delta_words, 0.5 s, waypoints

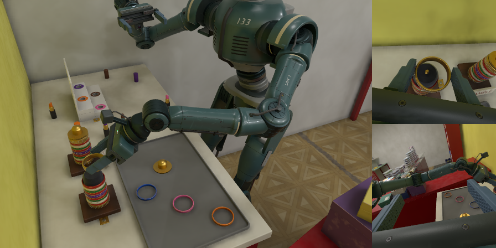R -124 321 982, 47 7 -88, -88 8 -47, 110. L -235 540 588, -79 61 -7, -10 0 100, 60. Base. Camera 703, 0 59 81, 100 0 0

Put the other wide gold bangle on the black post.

R right 0 L left 8 down 5 near 10 ccw 1 close 5
